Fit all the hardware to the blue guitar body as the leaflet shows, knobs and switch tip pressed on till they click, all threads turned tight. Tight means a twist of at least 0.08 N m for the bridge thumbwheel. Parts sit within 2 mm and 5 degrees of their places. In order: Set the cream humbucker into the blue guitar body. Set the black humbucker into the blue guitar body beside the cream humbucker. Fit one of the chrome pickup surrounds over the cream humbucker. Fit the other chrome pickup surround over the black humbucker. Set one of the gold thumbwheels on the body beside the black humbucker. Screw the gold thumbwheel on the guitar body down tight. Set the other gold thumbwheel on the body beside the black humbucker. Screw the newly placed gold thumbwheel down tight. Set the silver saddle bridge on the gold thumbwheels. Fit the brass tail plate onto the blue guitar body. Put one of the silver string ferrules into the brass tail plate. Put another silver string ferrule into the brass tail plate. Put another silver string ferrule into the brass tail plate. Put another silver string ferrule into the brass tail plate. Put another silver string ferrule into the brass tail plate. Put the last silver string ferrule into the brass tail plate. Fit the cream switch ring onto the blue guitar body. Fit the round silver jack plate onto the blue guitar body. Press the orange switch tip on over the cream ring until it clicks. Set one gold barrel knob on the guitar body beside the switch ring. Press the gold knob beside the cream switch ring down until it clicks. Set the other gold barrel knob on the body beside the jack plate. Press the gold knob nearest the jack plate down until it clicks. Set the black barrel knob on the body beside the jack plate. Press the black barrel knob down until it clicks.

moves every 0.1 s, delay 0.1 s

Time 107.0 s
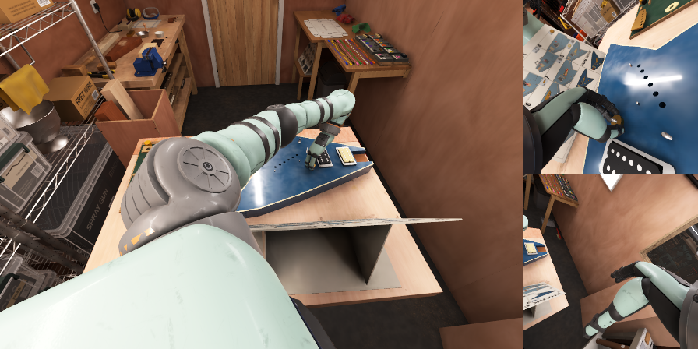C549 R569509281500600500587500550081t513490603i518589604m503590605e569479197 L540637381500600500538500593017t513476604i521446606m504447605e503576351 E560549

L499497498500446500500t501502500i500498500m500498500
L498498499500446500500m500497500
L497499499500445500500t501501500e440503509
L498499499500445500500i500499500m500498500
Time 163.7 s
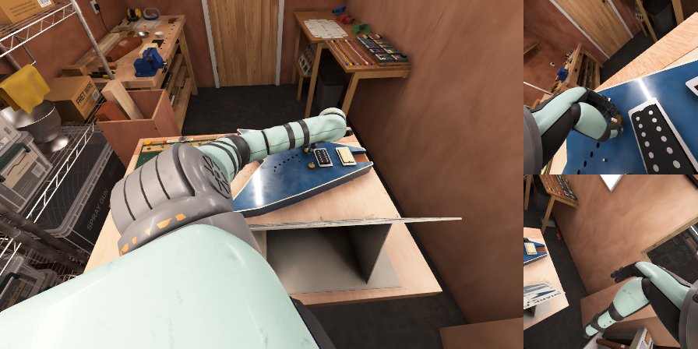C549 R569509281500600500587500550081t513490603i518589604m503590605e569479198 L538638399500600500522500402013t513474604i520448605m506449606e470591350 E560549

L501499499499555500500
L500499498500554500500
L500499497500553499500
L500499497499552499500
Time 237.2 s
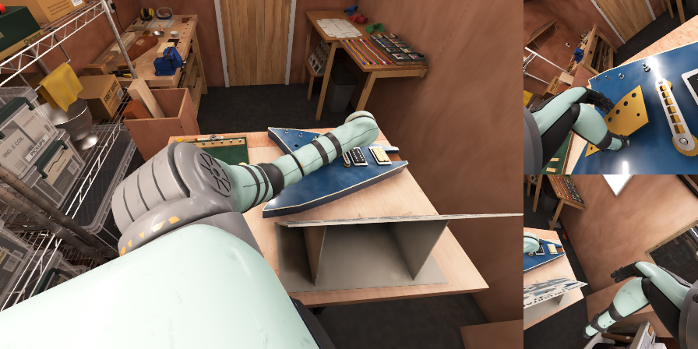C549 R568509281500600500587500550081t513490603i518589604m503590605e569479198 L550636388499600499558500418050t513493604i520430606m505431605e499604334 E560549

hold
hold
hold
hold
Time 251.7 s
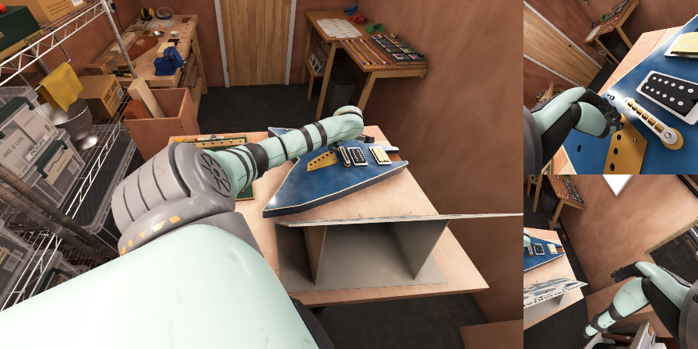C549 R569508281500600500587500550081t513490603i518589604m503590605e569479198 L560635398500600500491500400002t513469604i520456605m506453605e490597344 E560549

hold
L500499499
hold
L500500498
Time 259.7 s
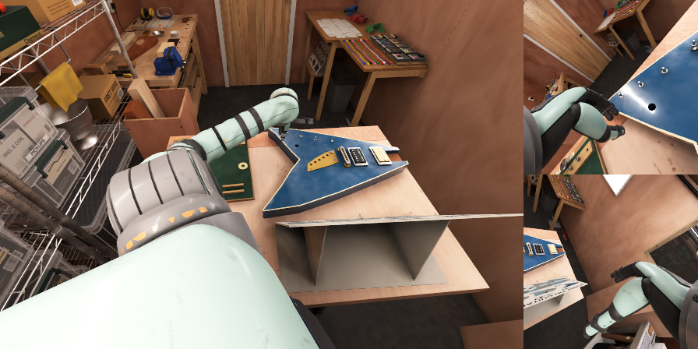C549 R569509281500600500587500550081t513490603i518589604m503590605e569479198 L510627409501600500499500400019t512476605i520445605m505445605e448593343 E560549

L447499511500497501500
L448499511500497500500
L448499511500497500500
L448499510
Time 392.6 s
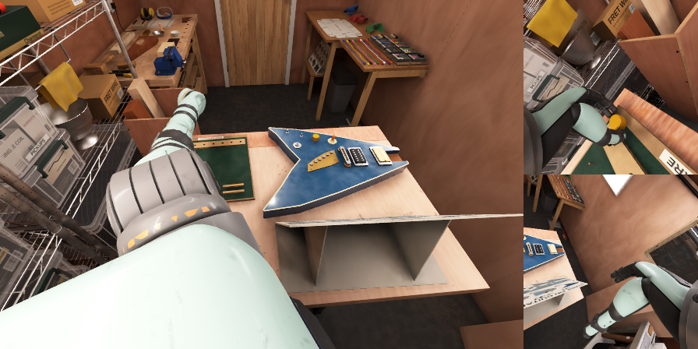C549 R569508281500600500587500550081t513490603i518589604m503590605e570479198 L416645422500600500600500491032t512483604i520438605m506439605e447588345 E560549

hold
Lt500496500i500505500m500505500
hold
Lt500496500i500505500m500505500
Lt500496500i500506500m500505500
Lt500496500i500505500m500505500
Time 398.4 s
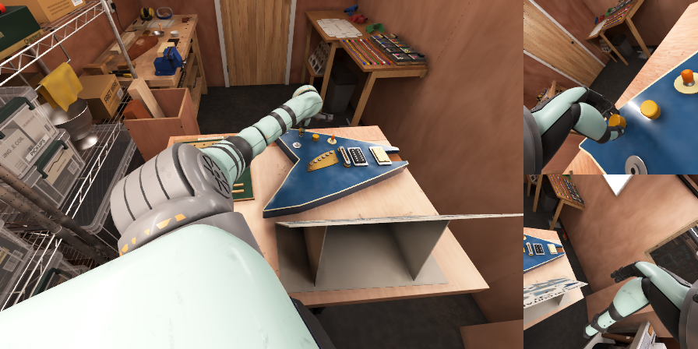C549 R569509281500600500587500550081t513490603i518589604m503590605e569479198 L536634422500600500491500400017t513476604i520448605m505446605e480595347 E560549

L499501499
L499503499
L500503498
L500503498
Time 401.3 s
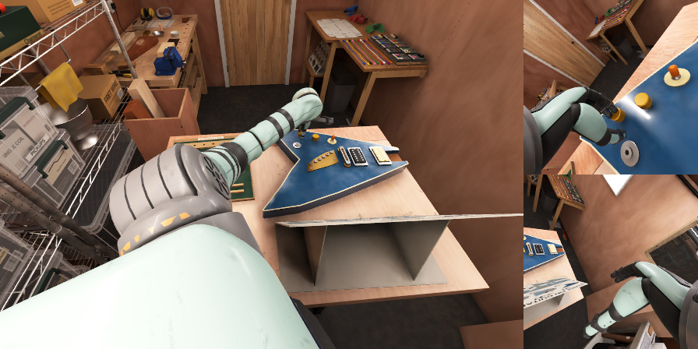C549 R569509281500600500587500550081t513490603i518589604m503590605e569479198 L535633417500600500491500400030t512482604i520440605m505440605e477598345 E560549

L500505498
L500507498
L499509499
L499510499i500499500
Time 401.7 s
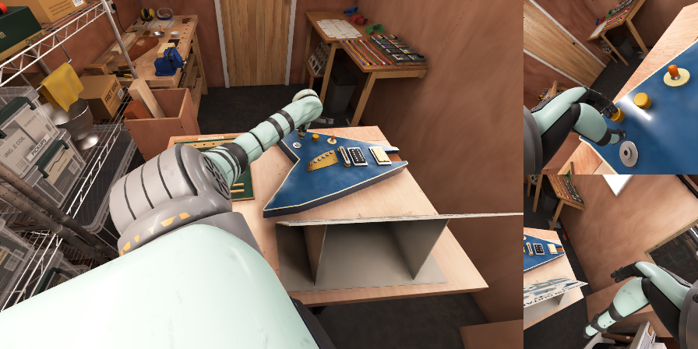C548 R569509281500600500587500550081t513490603i518589604m503590605e569479199 L536634418500600501491501400030t512482604i520440605m505440605e478598346 E560549

L499512499m500499501
L499514499
L499514499
Lm500499502
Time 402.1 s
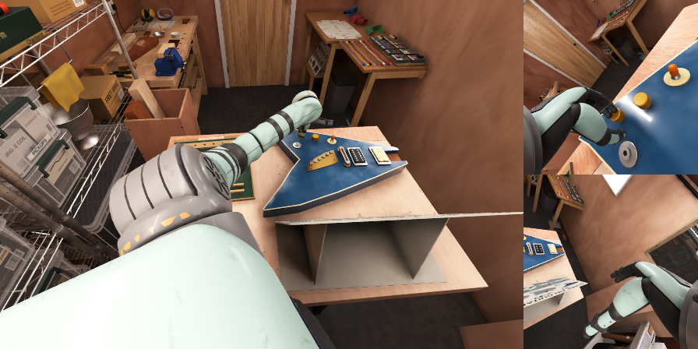C548 R569509281500600500587500550081t513490603i518589604m503590605e570479200 L536634419501600502491502400030t512482604i520440605m505440604e477598346 E560549

Li500499501
Lm500499502
hold
L499508499t501501500i500497501m500497502
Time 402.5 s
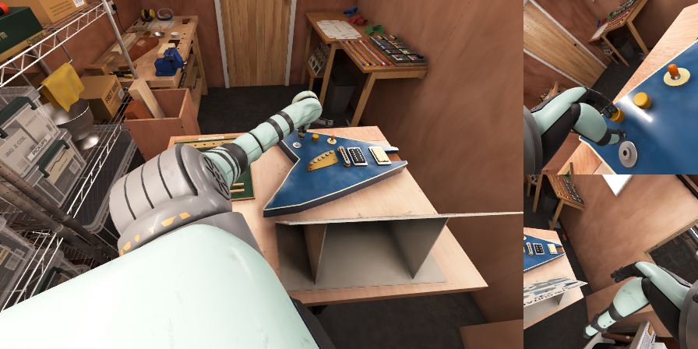C548 R569509281500600500587500550081t513490603i518589604m503590605e570479200 L536634419501600503491503400030t512482604i520440605m505440604e477598346 E560549

L499498499
L500490500i500498501m500498502e499495504
L500485500
L489485493499503500500i500501500m500501500
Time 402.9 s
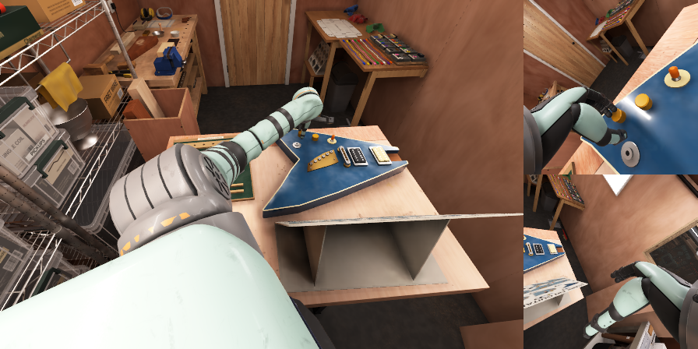C549 R569509281500600500587500550081t513490603i518589604m503590605e569479198 L535631417500600500491500400034t513483604i520437606m505437607e476597345 E560549

L472487482500506500500m500501499
L458490475500509499500
L452494473500511499500m500501499
L451497473500512500500
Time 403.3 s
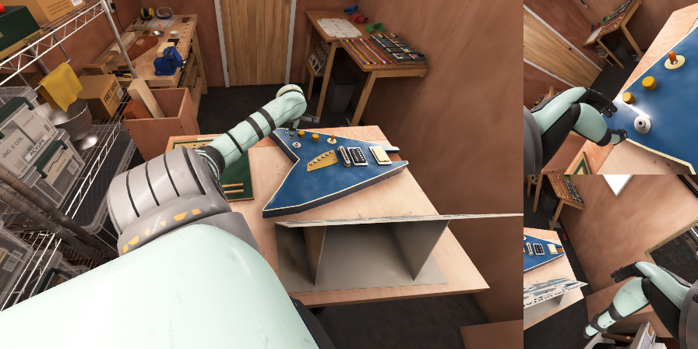C549 R568508281500600500587500550081t513490603i518589604m503590605e569479198 L520627409501600500479500402033t513483604i520438606m505438606e456600341 E560549

L451499474500512501500
L452499474499512501500
L452498473499512500500
L451498472500512500500
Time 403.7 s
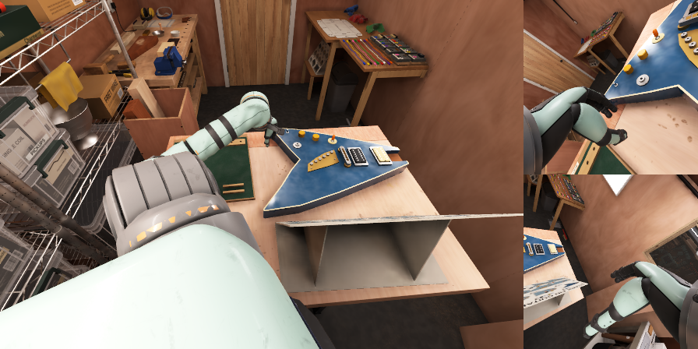C549 R569508281500600500587500550081t513490603i518589604m503590605e569479198 L499627397500600500461500408033t513483604i520438606m505438605e433597330 E560549

L450498472500511500500
L450498472499511500500
L451499472499512500500
L451500473500512500500e468488457
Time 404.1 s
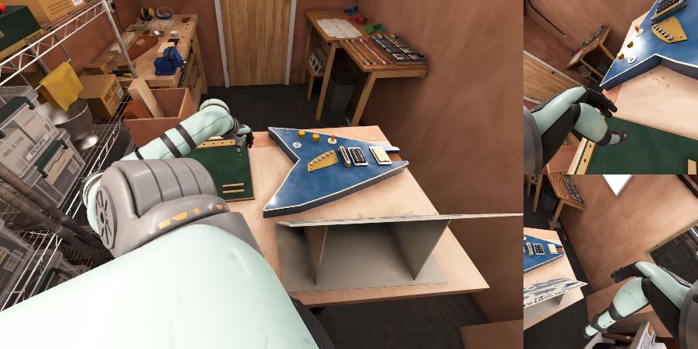C549 R569508281500600500587500550081t513490603i518589604m503590605e570479198 L478627386500600500446500416033t513483604i520438606m505438605e414591314 E560549

L451500474500512500500e473488456
L451500473500512500500e477485458
L452500473500511501500e482487459
L452500474500511501500e492499461
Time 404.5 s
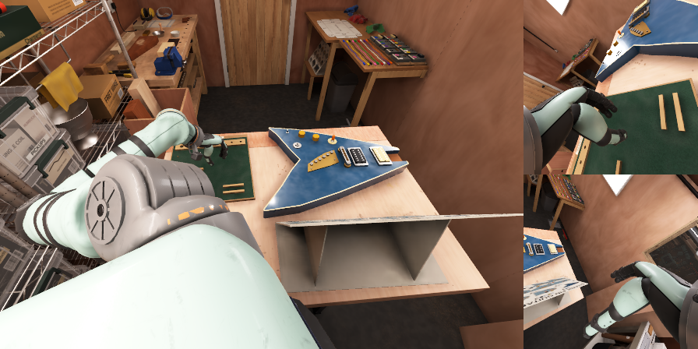C549 R569508281500600500587500550081t513490603i518589604m503590605e570479198 L456628374500600501432501427033t513483604i520438606m505438605e404586295 E560549

L453500474499511500500e500508463
L457502475499511500500e503509469
L462503479500510500500e505510477
L470508483499507500500e507512484
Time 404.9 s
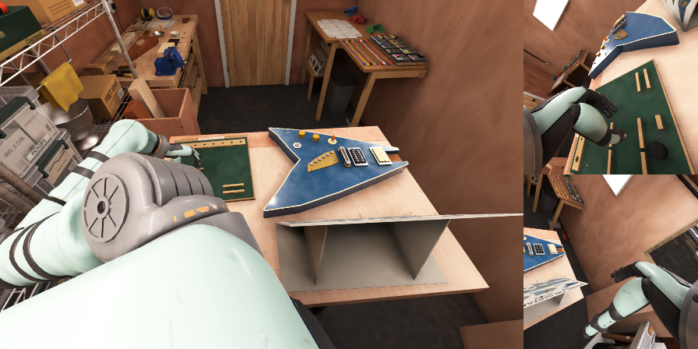C549 R569508281500600500587500550081t513490603i518589604m503590605e570479199 L437629364501600501421502439033t513483604i520438606m505438605e405590281 E560549

L481515488499505501500
L490516494
L497514498
L500508499
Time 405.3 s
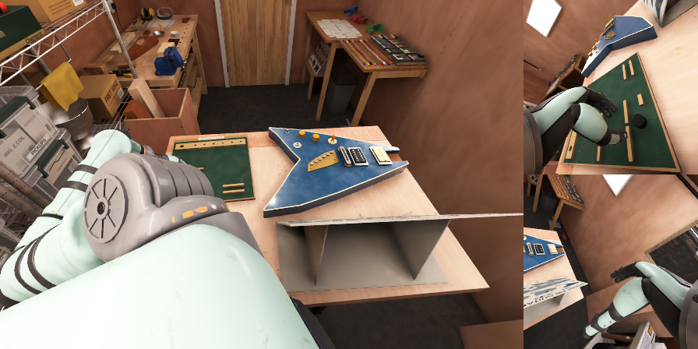C549 R569508281500600500587500550081t513490603i518589604m503590605e570479198 L431635361501600500418501443033t513483604i520438606m505438605e408594278 E560549

L501502499
hold
hold
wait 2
L502499501
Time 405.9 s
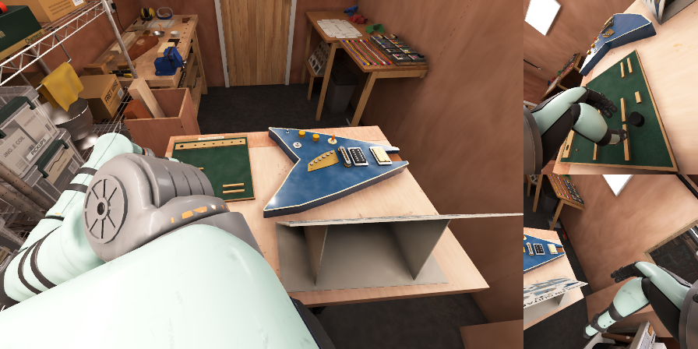C549 R569508281500600500587500550081t513490603i518589604m503590605e570479199 L431636361500600500418500443033t513483604i520438606m505438605e408594277 E560549

hold
hold
hold
L505504493
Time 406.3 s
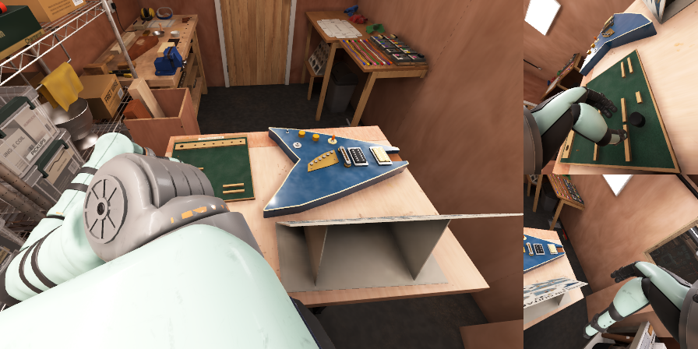C549 R569508281500600500587500550081t513490603i518589604m503590605e570479198 L431637361500600500418500443033t513483604i520438606m505438605e408594278 E560549

L508509488500501500500
L508511488
L506510491
L504509495
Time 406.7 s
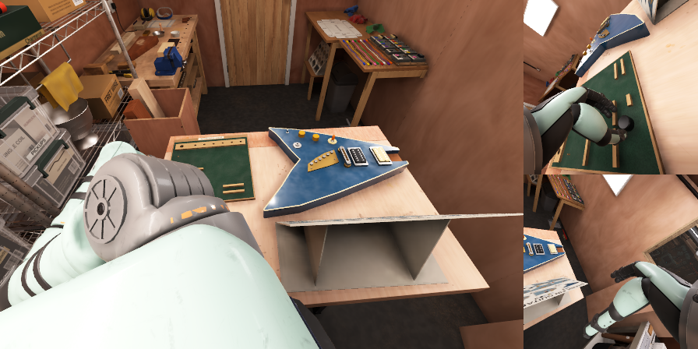C549 R569508281500600500587500550081t513490603i518589604m503590605e570479199 L434641357500600500418500443033t513483604i520438606m505438605e410597274 E560549

L502508499
L501506500
L500504499
hold
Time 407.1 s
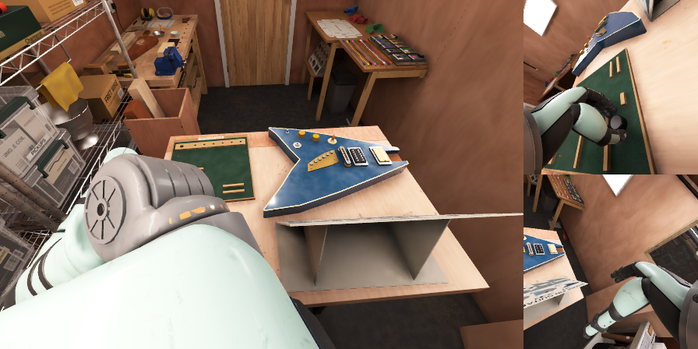C549 R569508281500600500587500550081t513490603i518589604m503590605e570479198 L434645357501600500418500443033t513483604i520438606m505438605e412599273 E560549

hold
hold
Lt500495500i500506500m500505500
hold
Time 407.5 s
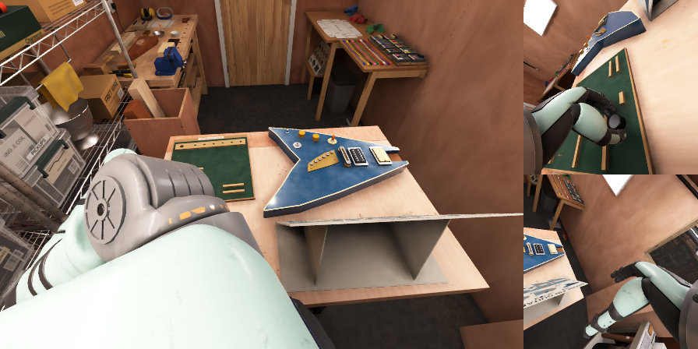C549 R569508281500600500587500550081t513490603i518589604m503590605e570479199 L434645357500600500418500443031t513482604i520439606m505439605e412599273 E560549

L501499500i500506500m500505500
Lt500496500i500506500m500505500
Lt500496500i500506500m500505500
Lt500501500i500507500m500506500
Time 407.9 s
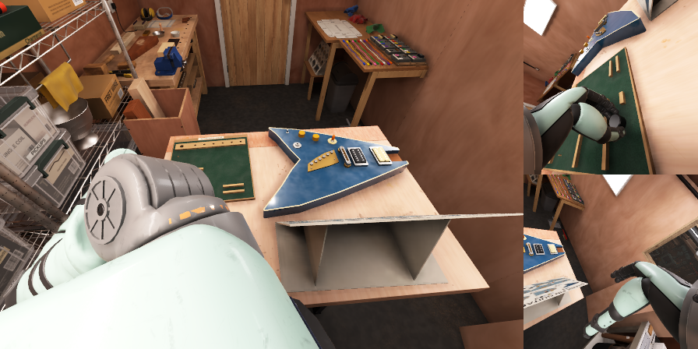C549 R569508281500600500587500550081t513490603i518589604m503590605e570479199 L434645357500600500418500443020t513478605i520446606m505445606e412599273 E560549

Lt500496499i500503499m500502499
Lt501488497i499505498m500503498
Lt502480494i498506497m500505497
Lt502481494i498508497m500506497
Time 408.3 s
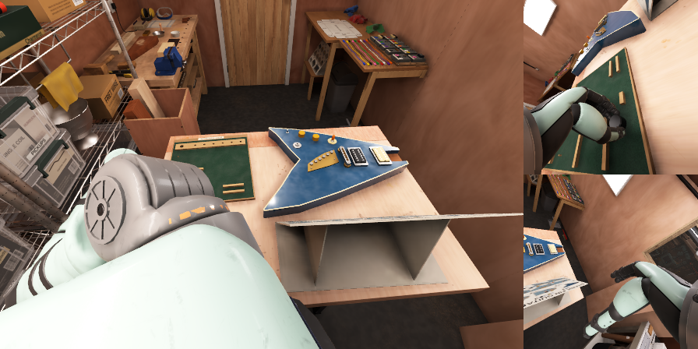C549 R569508281500600500587500550081t513490603i518589604m503590605e570479199 L434645357500600500418500443018t513477604i520447606m505447605e412599273 E560549

Lt502482495i498510497m500508497
Li499511497
L501497499t501488497i499509498m500506498
L501494499
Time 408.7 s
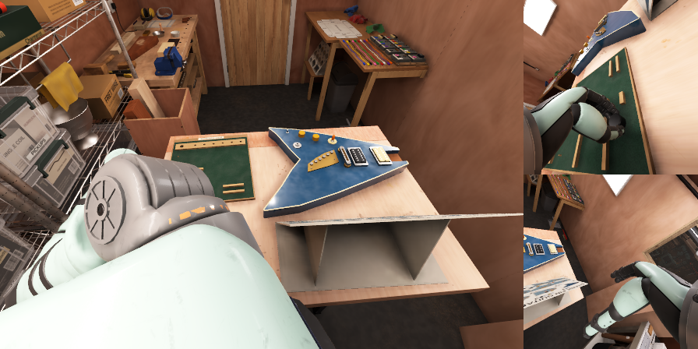C549 R569508281500600500587500550081t513490603i518589604m503590605e570479199 L434645357500600500418500443017t513477604i521447606m506447605e412599273 E560549

L501485500e496495501
L501473500i498508497e491489501
L504465502e487483504
L510463506500499500500t501486496m499506498e488484510
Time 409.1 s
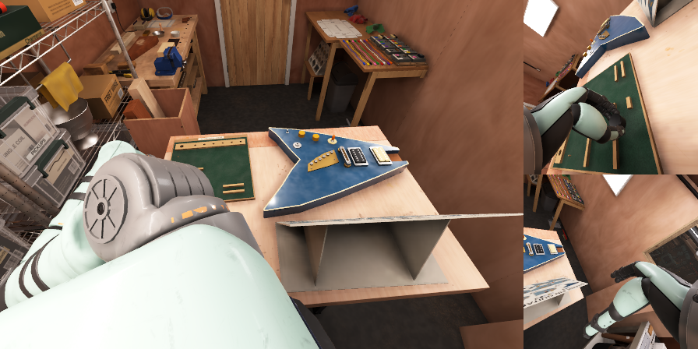C549 R569508281500600500587500550081t513490603i518589604m503590605e570479199 L435635357500600500418500443018t513477604i520447606m506447605e408594274 E560549

L521470515500497500500e498499520
L533483525500496500500t502486496e506511531
L541492532500496500500e509512539
L544495534500496500500e511510542
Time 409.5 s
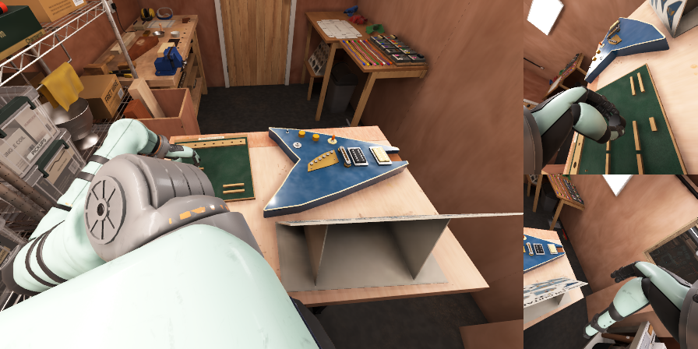C549 R569508281500600500587500550081t513490603i518589604m503590605e570479199 L447627367500600500421500439017t513477604i520447606m505447605e409596287 E560549

L544497534500495500500t502485495i499509497e514509542
L544498533501495500500t502483495i499510497m500507497e517508542
L544497533501495500500t502482495e520507542
L543497532501495500500i498511497m500508497e523506542
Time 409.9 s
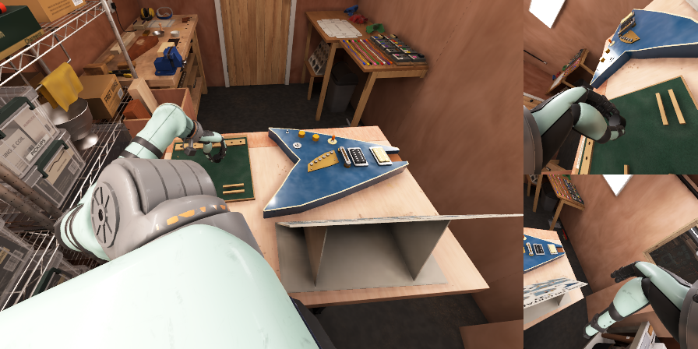C549 R569509281500600500587500550081t513490603i518589604m503590605e570479198 L466626382500600499425499433017t513476604i521447606m505447605e416599305 E560549

L543498533501495500500e527506541
L544499533501495500500e531505540
L544499533500495500500e534503538
L543499533500495500500e536502536
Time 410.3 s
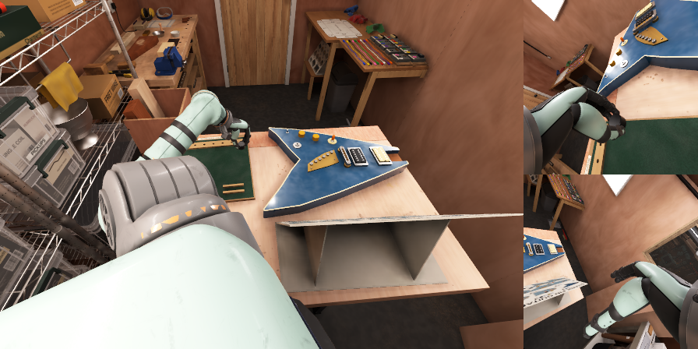C549 R569508281500600500587500550081t513490603i518589604m503590605e570479198 L485626397500600499431499428017t513477605i520447606m505447605e429600324 E560549

L543499533501495500500e539501533
L543500533501496500500
L543500532501496500500
L543500531501495499500
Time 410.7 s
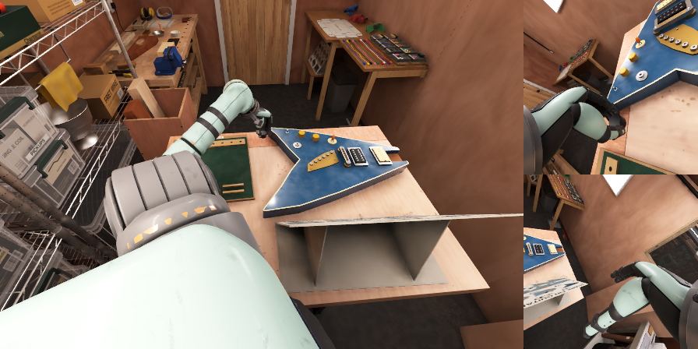C549 R569508281500600500587500550081t513490603i518589604m503590605e570479198 L503626412499600499436499423017t513477605i520447606m505447605e446599338 E560549

L540500530501495499500
L535501526501496500500
L529503521501497500500
L523506516501498500500
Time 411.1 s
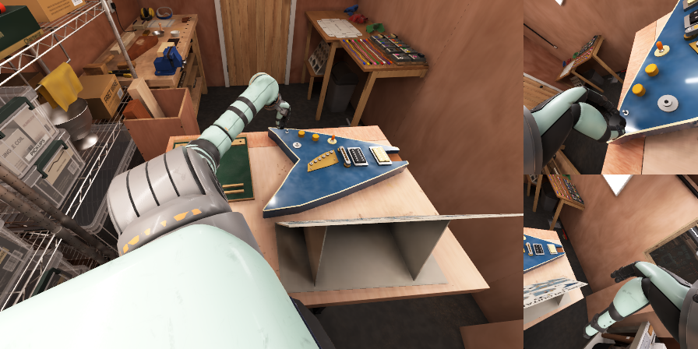C549 R569509281500600500587500550081t513490603i518589604m503590605e569479198 L519627425500600499441499419017t513477605i520447606m505447605e464595346 E560549

L515509509501499500500
L507511503
L502508500t502485495i498510496m500506497
Lt502487496i498508497m500505498
